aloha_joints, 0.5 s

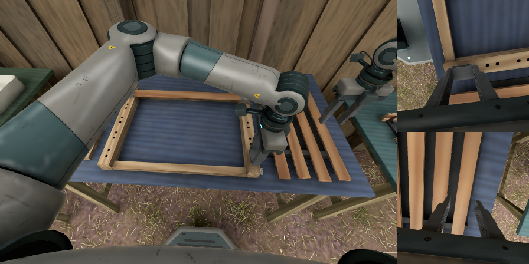R joints 64 66 -60 103 81 -98 34, 560 -459 85, 1 0 -100, 0 -100 0, 55. L joints 89 -6 -96 104 -92 84 20, 410 -168 72, 0 0 -100, 100 -1 0, 44. Torso joints 664. Base. Head 3 54. Camera 128 1 574, 59 3 -81, 5 -100 0
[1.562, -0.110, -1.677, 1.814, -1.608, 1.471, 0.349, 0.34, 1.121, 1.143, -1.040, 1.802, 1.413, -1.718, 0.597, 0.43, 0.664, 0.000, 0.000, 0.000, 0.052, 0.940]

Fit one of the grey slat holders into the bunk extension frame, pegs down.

[1.533, -0.112, -1.706, 1.811, -1.641, 1.453, 0.352, 0.26, 1.121, 1.143, -1.040, 1.801, 1.413, -1.717, 0.596, 0.43, 0.664, 0.000, 0.000, 0.000, 0.052, 0.940]
